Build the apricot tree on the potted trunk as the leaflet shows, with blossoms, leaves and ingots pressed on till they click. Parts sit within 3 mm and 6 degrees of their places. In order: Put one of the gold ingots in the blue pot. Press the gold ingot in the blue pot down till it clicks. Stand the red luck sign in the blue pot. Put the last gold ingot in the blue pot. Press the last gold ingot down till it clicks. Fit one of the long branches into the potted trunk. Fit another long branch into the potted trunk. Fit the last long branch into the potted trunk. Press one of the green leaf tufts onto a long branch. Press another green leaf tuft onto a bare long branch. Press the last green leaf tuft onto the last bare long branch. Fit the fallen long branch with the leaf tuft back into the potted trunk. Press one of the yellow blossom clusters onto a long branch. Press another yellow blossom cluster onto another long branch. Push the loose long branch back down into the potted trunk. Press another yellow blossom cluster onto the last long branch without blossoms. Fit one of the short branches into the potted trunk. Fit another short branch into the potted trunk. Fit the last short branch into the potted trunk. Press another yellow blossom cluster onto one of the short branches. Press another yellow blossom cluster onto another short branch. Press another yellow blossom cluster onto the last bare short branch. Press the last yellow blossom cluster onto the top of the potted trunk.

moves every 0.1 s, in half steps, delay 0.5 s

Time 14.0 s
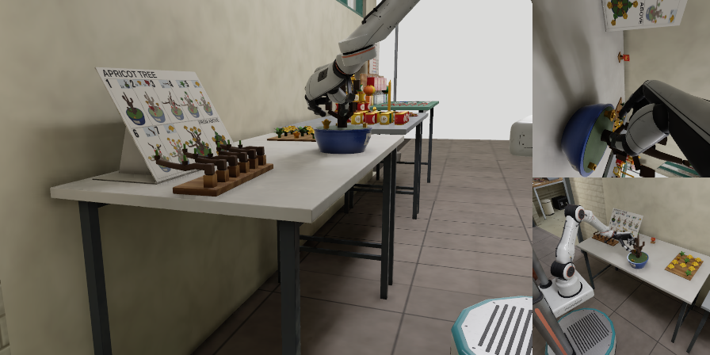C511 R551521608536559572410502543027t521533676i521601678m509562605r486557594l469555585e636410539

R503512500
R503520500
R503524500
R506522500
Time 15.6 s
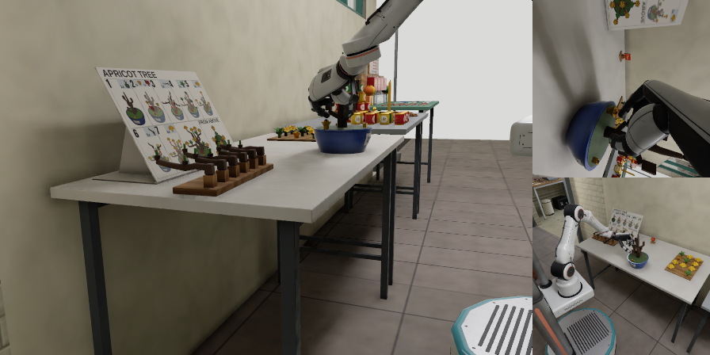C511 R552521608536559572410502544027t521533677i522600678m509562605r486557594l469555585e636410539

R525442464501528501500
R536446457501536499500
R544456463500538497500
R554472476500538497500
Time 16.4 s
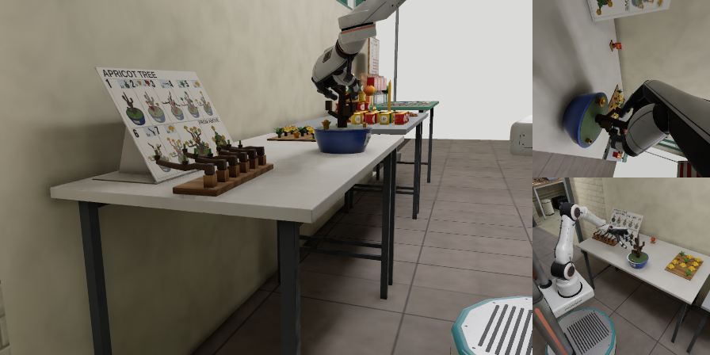C511 R559505599551559563422501563027t521533677i521600678m509562605r486557594l469555585e641407535

R558508504501526499500
R537506502500516497500
R518502502500508497500
hold
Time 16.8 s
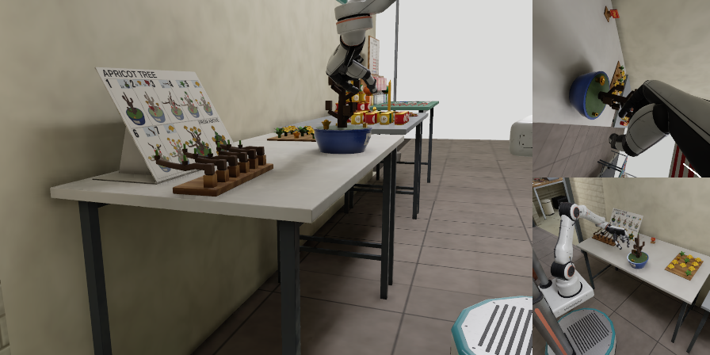C511 R575504597567559545443501582027t521533677i521600678m509562605r486557594l469555585e641406536

R503498500
hold
hold
R503490500e497492500
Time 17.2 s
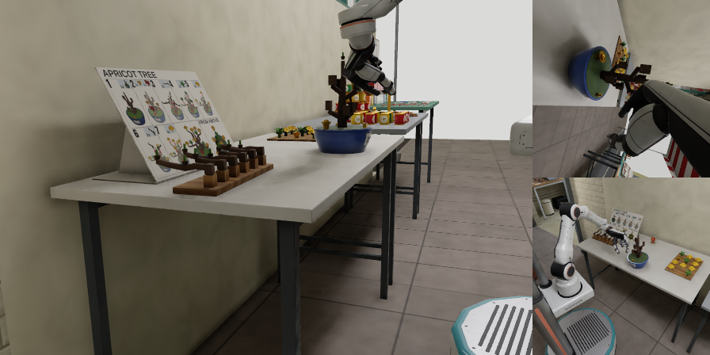C511 R586505597573559534457501590027t521533677i521600678m509562605r486557594l469555585e642406537

R503474500e499476499
R503458500e500462500
R503448500e503456500
R503448500e503456500
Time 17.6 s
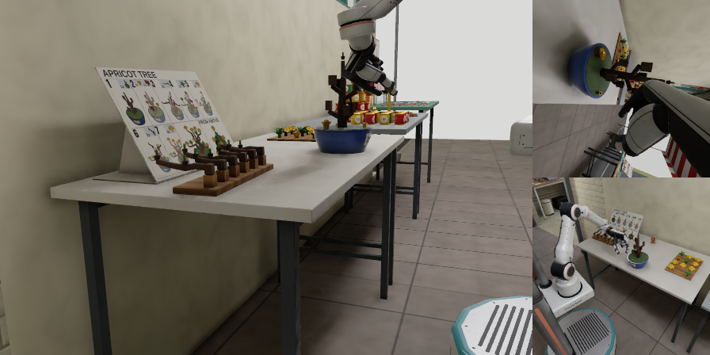C511 R586505597574559534457501590027t521533677i521600678m509562605r486557594l469555585e641406537

R503452500e501458499
R503458500e500460500
R503462500e497462500
R503470500e493464501
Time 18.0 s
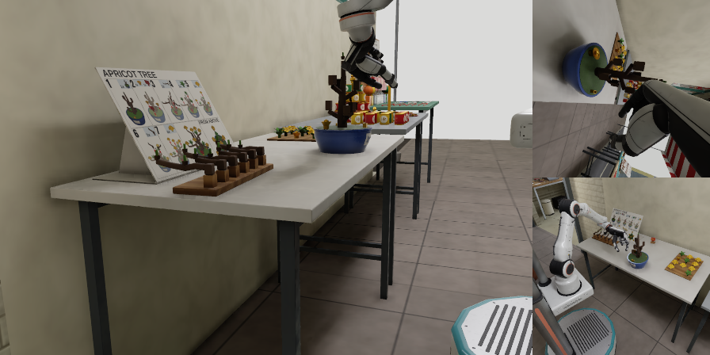C511 R586496597574558534457501590027t521533677i521600678m509562605r486557594l469555585e642399537

Re493478501
hold
R504500502
hold
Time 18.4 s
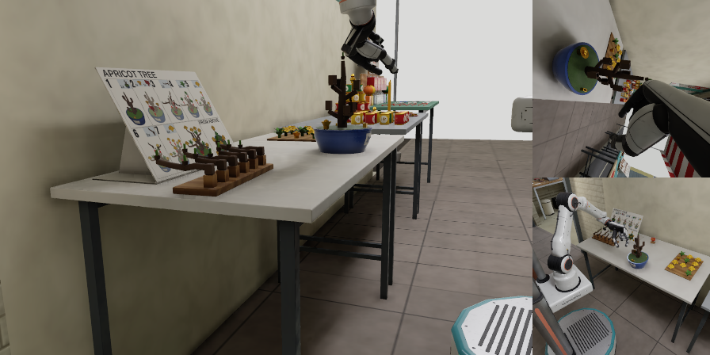C511 R586488597574559534457501590027t521533677i521600678m509562605r486557594l469555585e642390537

hold
hold
B506502503
B517505508
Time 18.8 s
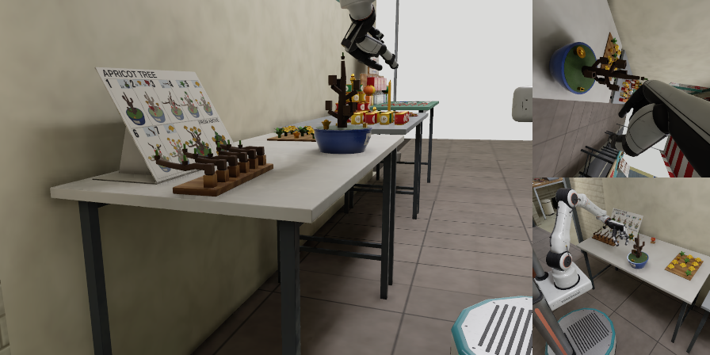C511 R586486597574558534457501590027t521533677i521600678m509562605r486557594l469555585e641387537

B530509514
B541513519
B549516523
B555518527
B558519528
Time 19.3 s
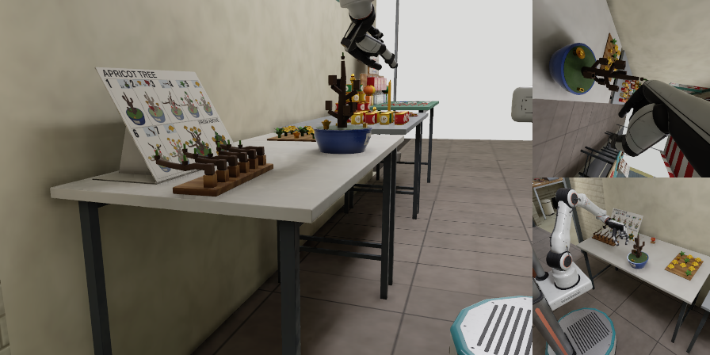C511 R583486597573559535456501590027t521533677i521600678m509562605r486557594l469555585e638387538

B560519529
B559519528
B554517526
B547515523
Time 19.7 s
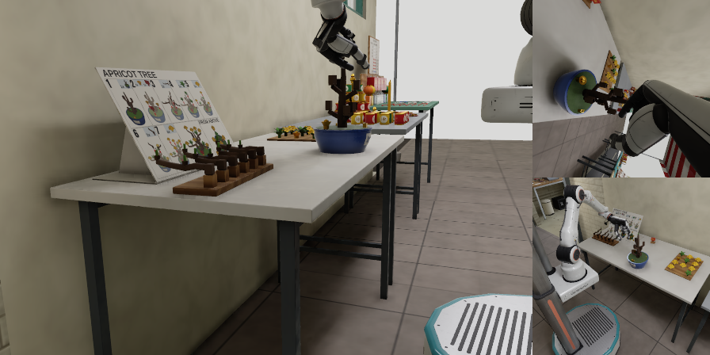C511 R557486595571559540450501587027t521533677i521600678m509562605r486557594l469555585e616387540

B538512518
B528509513
B516505508
hold
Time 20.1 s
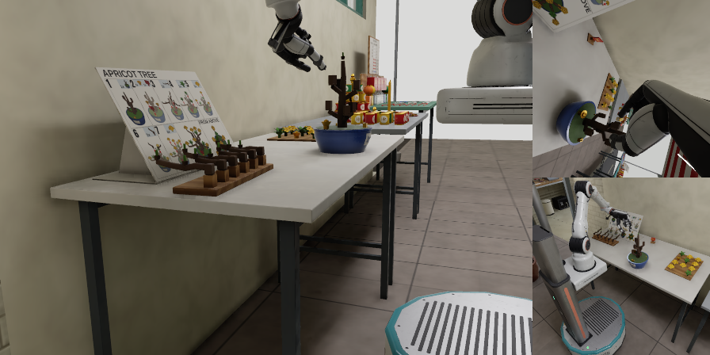C511 R525486590567558545443502582027t521533677i521600678m509562605r486557594l469555585e589387540

hold
hold
hold
R498500504497504502500t501498500i500502500
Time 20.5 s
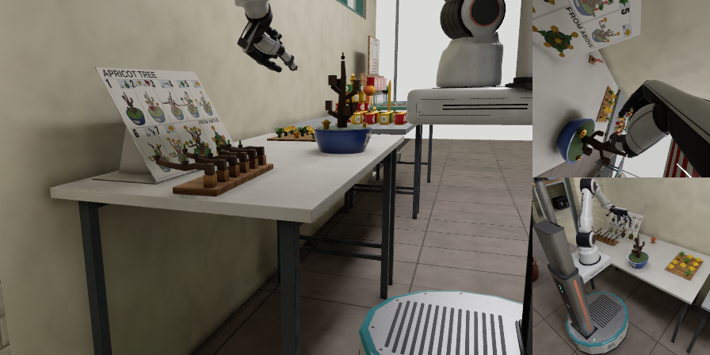C511 R509486586565558548440502580027t521533677i521600678m509562605r486557594l469555585e576387539

R500498507494510506500t501493500i500507500
R495496512492520509500t500489500i500511500
R493498516489528513500
R490500519487530514500
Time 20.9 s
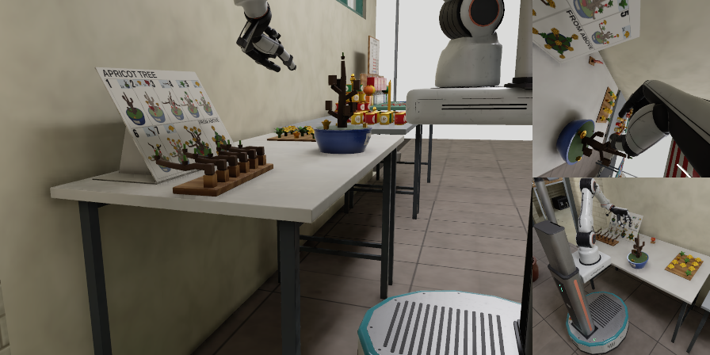C511 R510486586565559548440501580027t521533677i521600678m509562605r486557594l469555585e576387539

R493500520488532516500
R493500520490532515500
R493502520490532515500
R494504522490532515500
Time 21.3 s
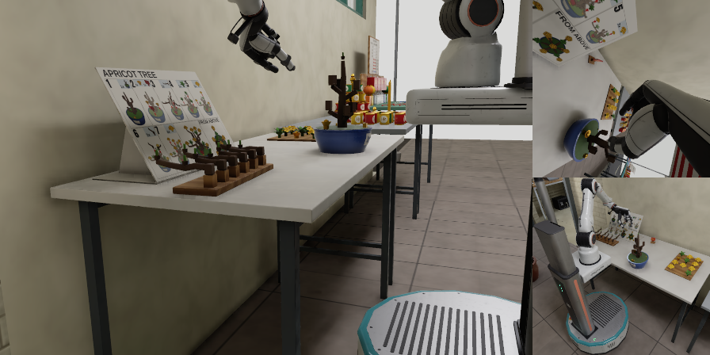C511 R508486588567566535451503587041t521523677i521610678m509562605r486557594l469555585e574388542

R494506522489532513500
R494506522489532513500
R496506521491534512500
R497506523494534513500
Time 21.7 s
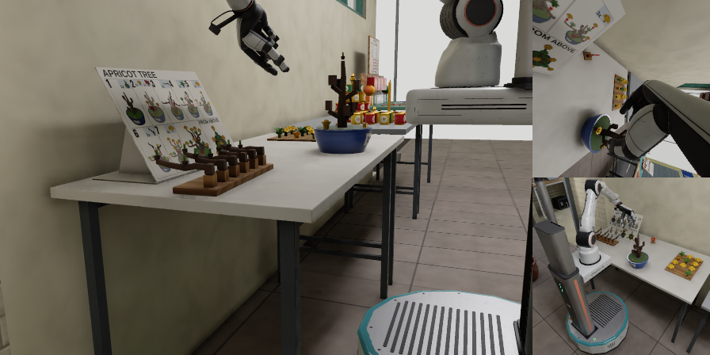C511 R506488591565575512474507596044t521522677i521611678m509562605r486557594l469555585e570391547

R497508523494534513500
R496510521493536511500
R495510519493536511500
R496510521493534511500
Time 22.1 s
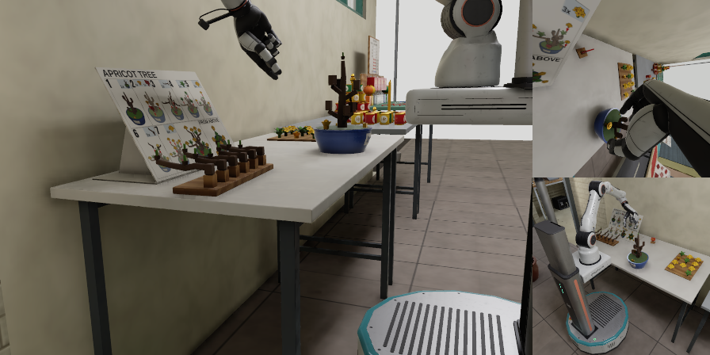C511 R504490594557581490498513599044t521522677i521611678m509562605r486557594l469555585e567394553

R498510520493534511500
R497512518492536509500
R495510519493536508500
R493510520493534508500
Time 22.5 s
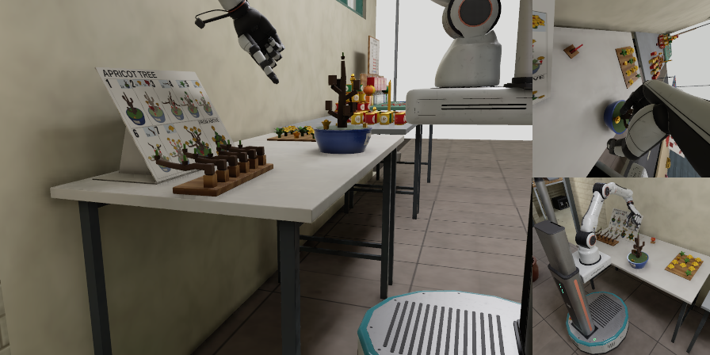C511 R501493598543585469527520594044t521522677i521611678m509562605r486557594l469555585e565397559

R494510517493536508500
R494510517493536508500
R494510517493536508500
R492510518494536506500
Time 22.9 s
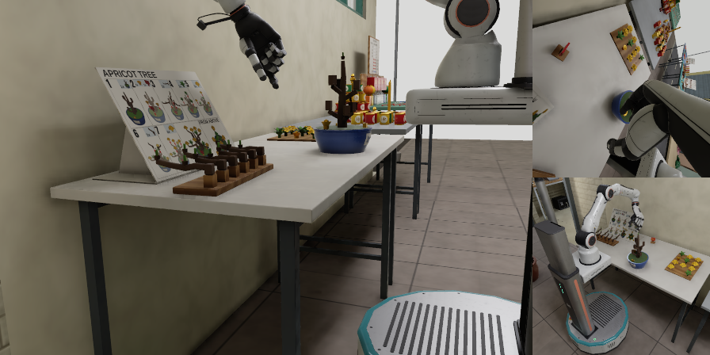C511 R499495601528586457547527584044t521522677i521611678m509562605r486557594l469555585e564401566

R491512517494536506500
R491512517492536507500
R492510518491536505500
R491510521493536504500
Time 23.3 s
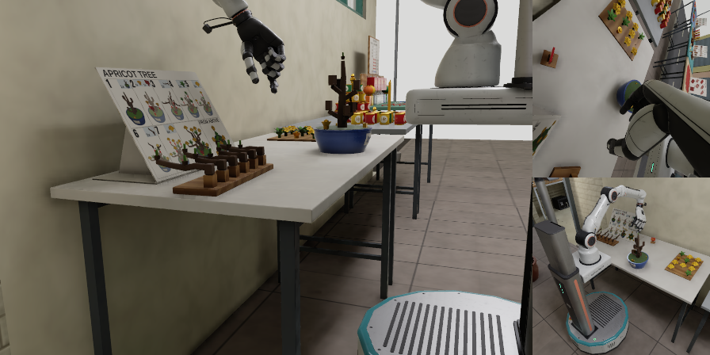C511 R496498605510584447566535567044t521522677i521611678m509562605r486557594l469555585e563404572

R492512523493536504500
R492512523493536504500
R492510523491536505500
R493512525491536505500
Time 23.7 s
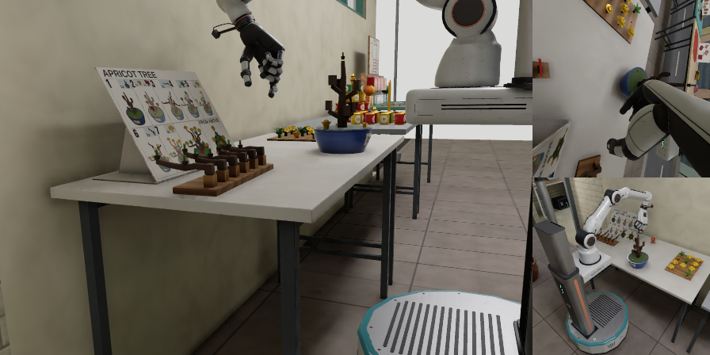C511 R493500608491581442580540544044t521522677i521611678m509562605r486557594l469555585e563408579

R492512526492536502500
R491512524492536502500
R491516524490536503500
R491516524490536503500
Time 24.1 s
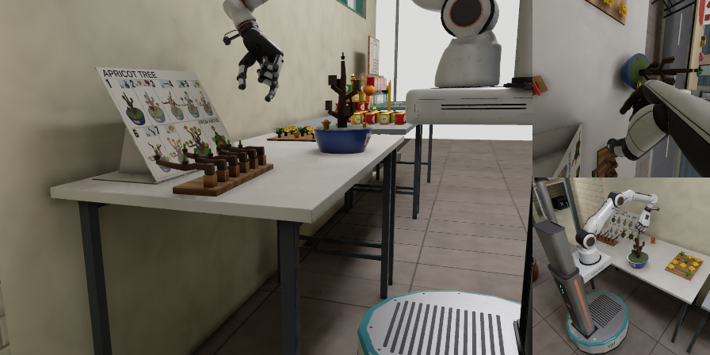C511 R489503613473577443588544517044t521522677i521611678m509562605r486557594l469555585e564412585

R488516523489536502500
R487516521489536502500
R488520523489536502500
R487518521489536502500
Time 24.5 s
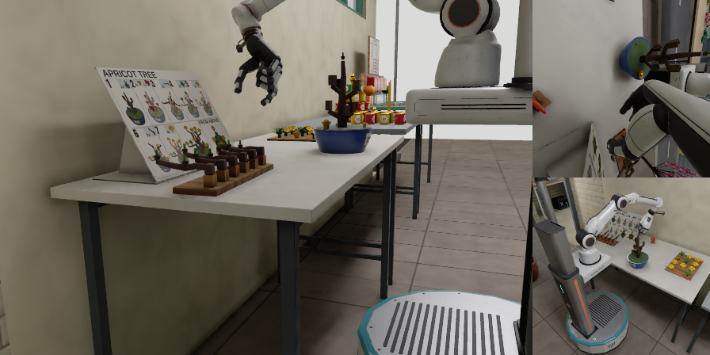C511 R486507620455573448588545486044t521522677i521611678m509562605r486557594l469555585e565416591

R486520520489536502500
R483520519488534503500
R483522519488536503500
R483522519487536501500
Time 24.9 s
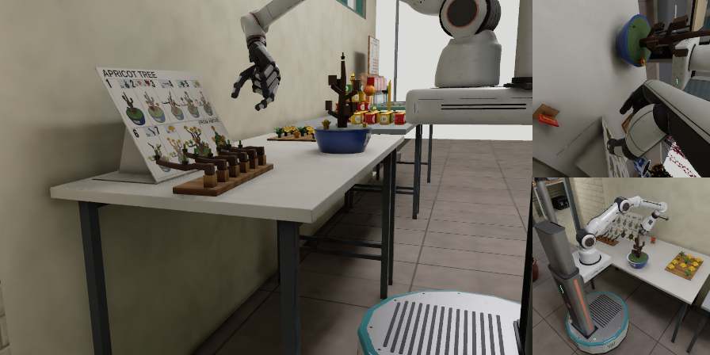C511 R482510625443569456582543462044t521522677i521611678m509562605r486557594l469555585e566420596

R482520517487534501500
R483524519485534502500
R482522517486534504500
R482522517485534502500
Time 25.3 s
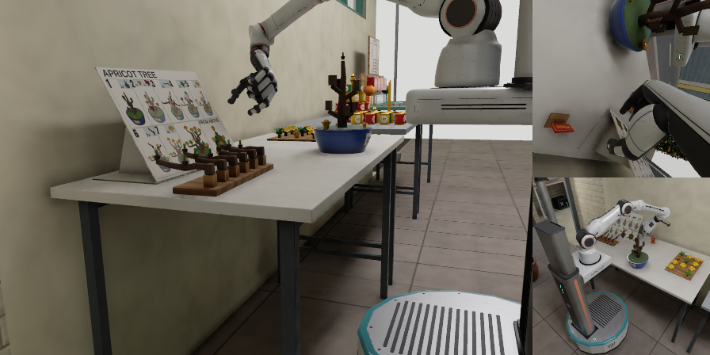C511 R477515630432565466568538437044t521522677i521611678m509562605r486557594l469555585e567425600

R482520517485534502500
R482522517485534502500
R482522517483534503500
R480522518483534503500
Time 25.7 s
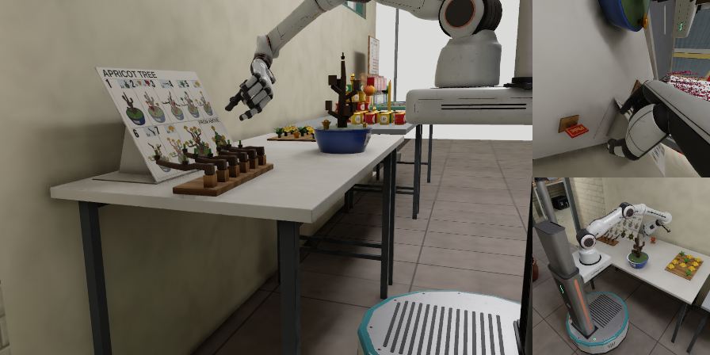C511 R472521635424562479546528416044t521522677i521611678m509562605r486557594l469555585e568429604

R483520519483532503500
R485518518481530504500
R487516517484528505500
R491514512488522503500
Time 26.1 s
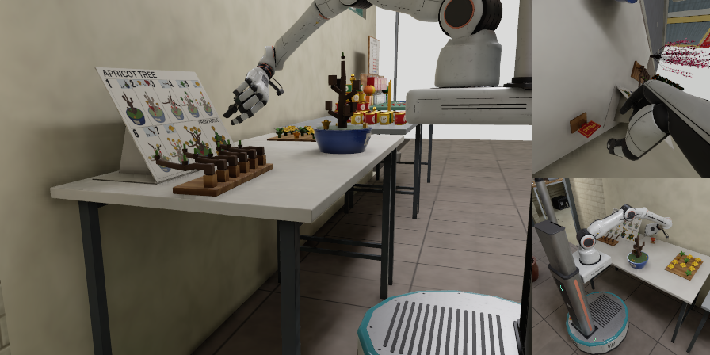C511 R468525639421560489526518405044t521522677i521611678m509562605r486557594l469555585e569433607

R495506507492514502500
R499500503498508504500
hold
hold
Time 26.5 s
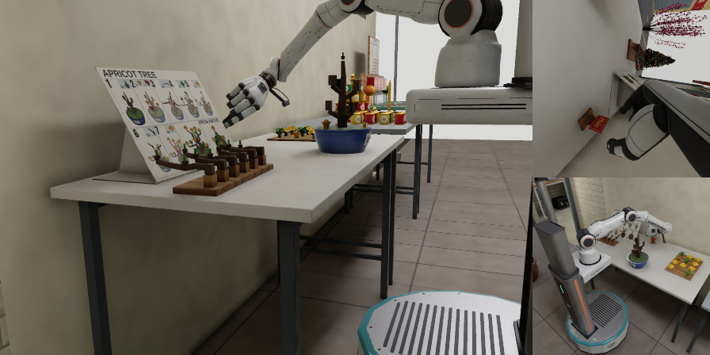C511 R464530645419559499503504400044t521522677i521611678m509562605r486557594l469555585e570437609

hold
hold
hold
R501498497
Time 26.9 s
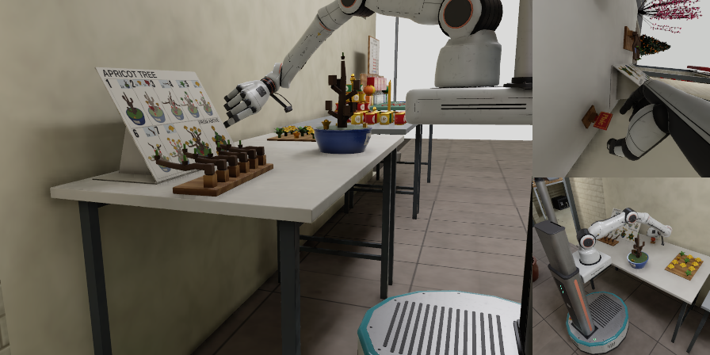C511 R463531646418557503496500400044t521522677i521611678m509562605r486557594l469555585e571437610

R500498496
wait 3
R502512499499500498500t500507500i500495500
R501526497
R502530496t500506500i500495500
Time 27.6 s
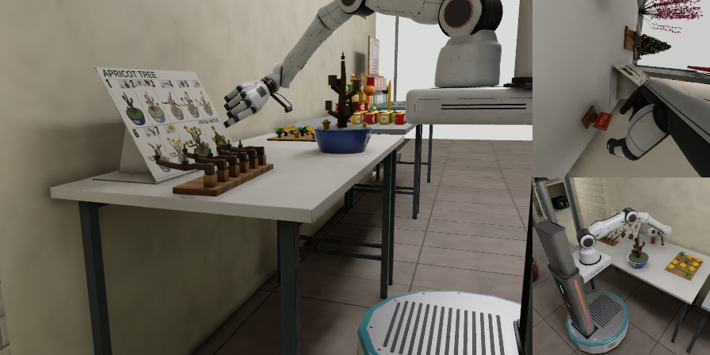C511 R463531645418557503496500400044t521522677i521611678m509562605r486557594l469555585e571437609

R503522498t500505500i500495500
R502514499502502499500t500504500i500495500
R502512499t500504500i500495500
R501508497500500500500t500504500i499495500
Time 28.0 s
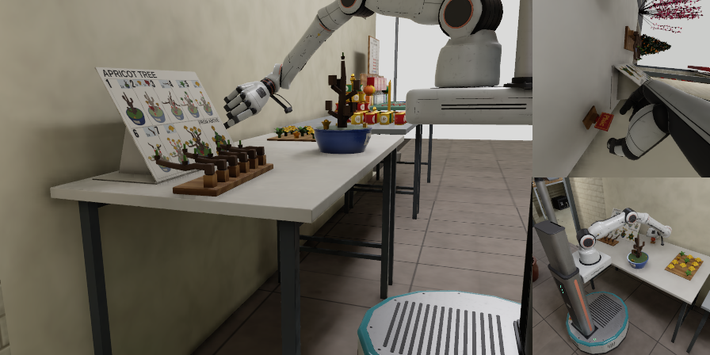C511 R462534645419558503496500400037t521527677i521607678m509562605r486557594l469555585e570439610

R502506499t500504500i499495500
Rt501504500i500495500
Rt501500500i500498500
Rt501503499i501495499m500500499r500500499l501500499
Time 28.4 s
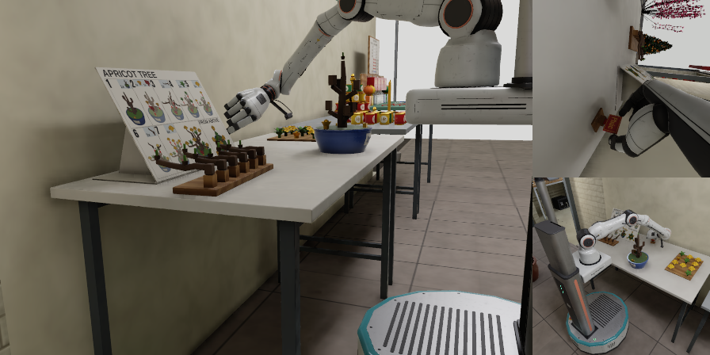C511 R463538645419559503496500400029t521532677i522602678m509562605r486557594l469555585e570441610

Rt500507498i501492498m500500496r500500496l501501497
Rt500510498i501490498m500499495l501501496
Rm500500495r500500496l501501496
Rt501507499i501494499m500500495r500500496l501501496
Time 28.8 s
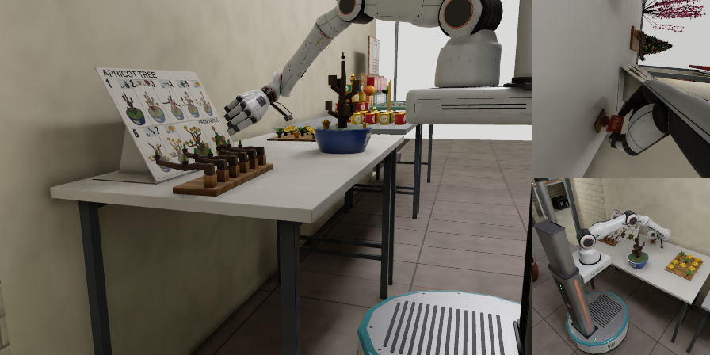C511 R463539645419558503496500400025t521534677i521599679m509562605r486557594l469555585e570442610

Rt500504499i500495499m500500496r499500496
Rt500503500m500500496r499501496l500501497
Rt500503500i500497500m500500496r500501496l500501497
Rt500495502i499506502m499500510r500500508l500498507
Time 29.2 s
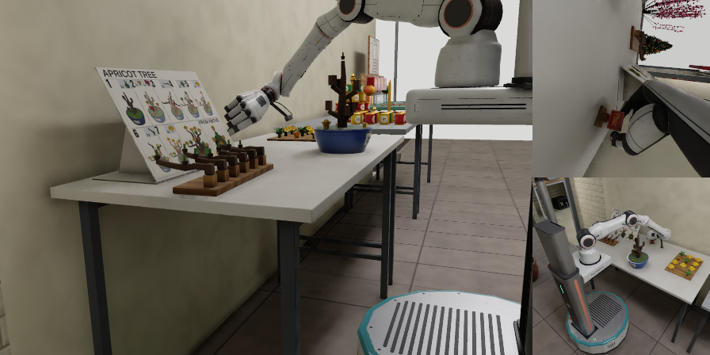C511 R463539645419558503496500400012t522542675i522590677m509561600r486557590l470556581e570442610

Rt499499502i499503502r500499509
Rt499500502i499501502
Rt500504500i500497500
Rt500506500i500495500
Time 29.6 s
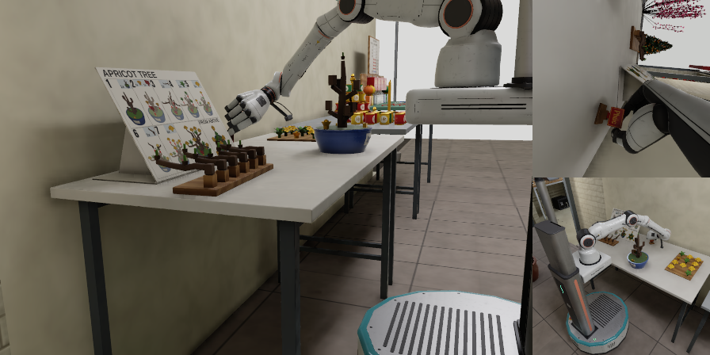C511 R463539645419558503496500400006t522546675i523585676m509562595r486558585l470558576e570442610

Rt500505500i500494500
Rt500496500i499503500
R502496499t500488500i499511500
Rt500483500i499517500
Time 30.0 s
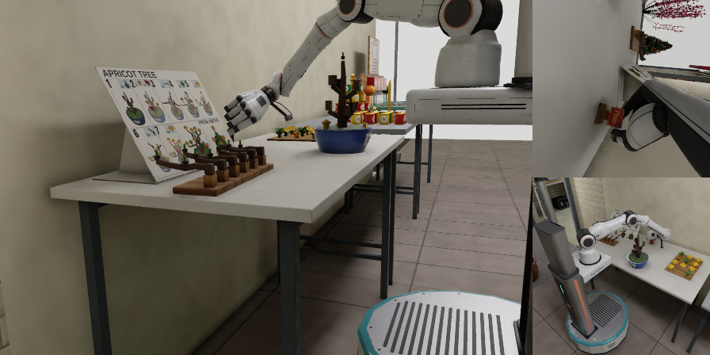C511 R463539645419558503496500400008t521545677i522588678m509561606r486557594l470555584e570442610

R502496499t500482500i499519500
R502494499t500483500i500517500
R502482499t500489500
R501468497
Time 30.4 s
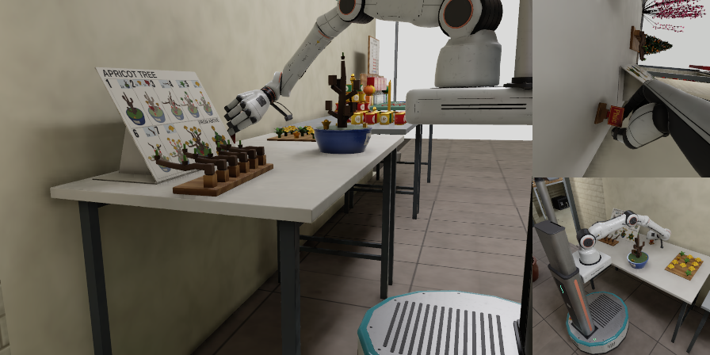C511 R463539645419558503496500400010t521544677i522589678m509562606r486557594l470555584e570442610

R501460497
R501462497
R502476499
hold
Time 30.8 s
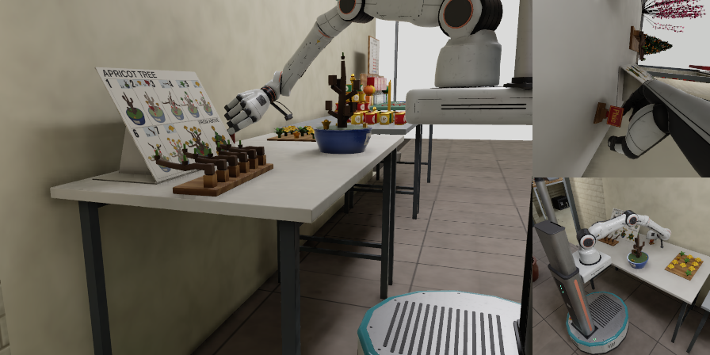C511 R463537645419558503496500400042t521523677i522610678m508562606r486557594l470555584e570441610

hold
hold
R502494496504496500500
R505490493507490500500
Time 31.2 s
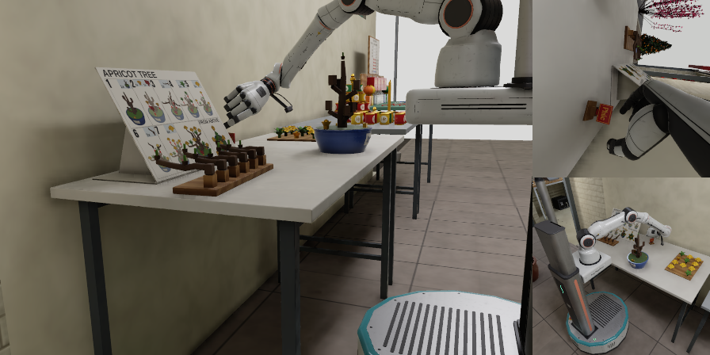C511 R463530645419558503496500400044t521521677i522611678m508562606r486557594l470555584e571436609

R509486488511482498500
R512482484517474497500
R511476482520470498500
R512476481520468498500
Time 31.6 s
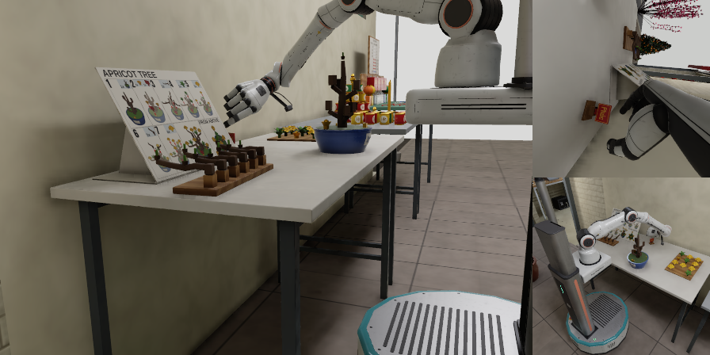C511 R463530645419558503498502400044t521521677i522611678m508562606r486557594l470555584e571435609

R512478481519468496500
R511476480519468496500
R511476480519466496500
R511474480519466496500
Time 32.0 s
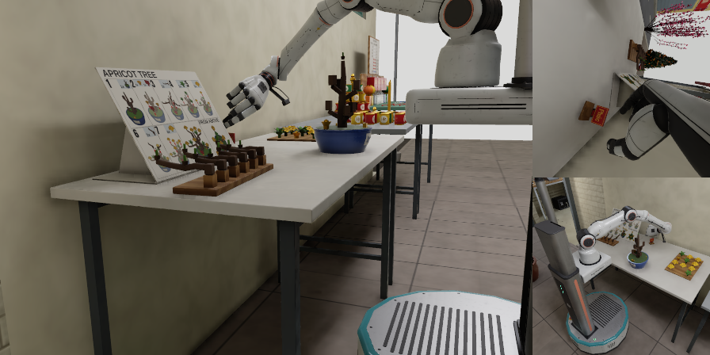C511 R465527642419559496515513402044t521521677i522611678m508562606r486557594l470555584e570433607

R511476480519468496500
R510476481519468496500
R509476479517466497500
R509478479516466495500
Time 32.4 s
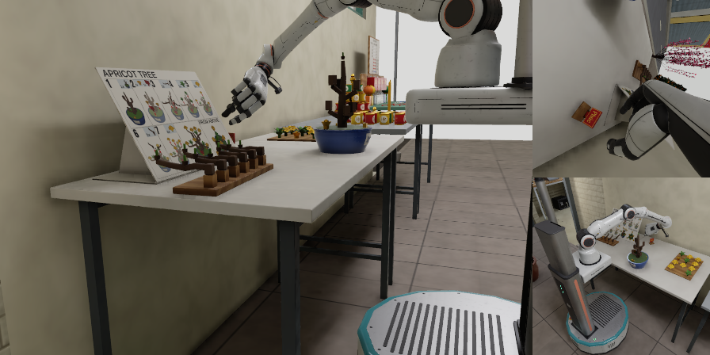C511 R468522637423562485538527412044t521521677i522611678m508562606r486557594l470555584e568431605

R510478478518466494500
R508476477516466495500
R508478477516466495500
R508478477516466495500
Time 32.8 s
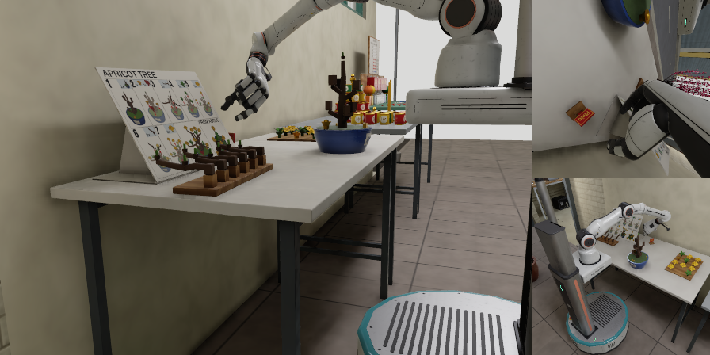C511 R471517633429566476559537428044t521521677i522611678m508562606r486557594l470555584e566428601

R506478478516464495500
R507480480516466495500
R508480482516466495500
R509480483518466494500
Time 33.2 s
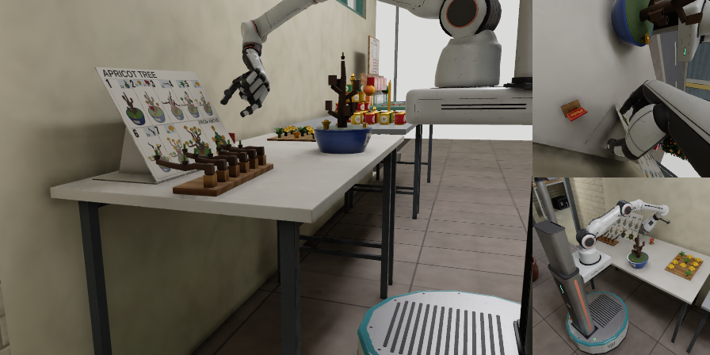C511 R473513628438571467575543451044t521521677i522611678m508562606r486557594l470555584e563426597

R510480485517466493500
R508482486514466492500
R508482486515464494500
R508482486517466493500
